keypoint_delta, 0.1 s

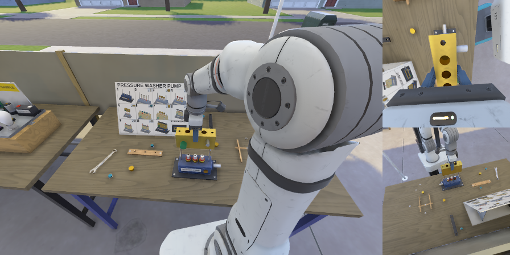R 19 448 449, 1 100 0, -7 0 -100, 47. Base. Camera 703, 0 67 74, 100 0 0

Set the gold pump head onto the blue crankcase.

R502496499496500490498500510 B500500500
